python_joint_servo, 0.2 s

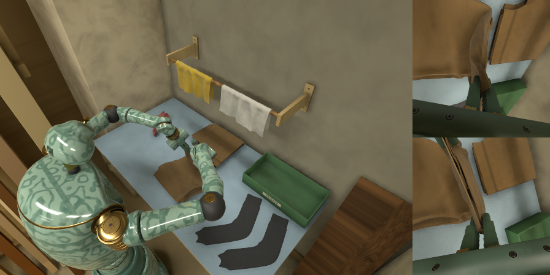R joints 105 38 -105 99 -119 64 -39, 580 -127 190, 42 24 -87, 91 -9 41, 8. L joints 93 23 -89 91 -128 75 -49, 571 13 188, 36 -33 -87, 91 -9 41, 6. Torso joints 351. Base. Camera 31 -706 1158, 49 52 -70, 71 -70 -2
right.servo_j([1.830, 0.655, -1.828, 1.723, -2.081, 1.125, -0.680])
right.gripper.move(0.008)
left.servo_j([1.626, 0.402, -1.557, 1.589, -2.234, 1.308, -0.853])
left.gripper.move(0.006)
torso.move(0.351)
base.move(0.000, 0.000, 0.000)

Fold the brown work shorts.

right.servo_j([1.830, 0.656, -1.827, 1.722, -2.079, 1.125, -0.681])
right.gripper.move(0.005)
left.servo_j([1.627, 0.402, -1.557, 1.588, -2.232, 1.309, -0.856])
left.gripper.move(0.004)
base.move(0.001, 0.000, 0.000)
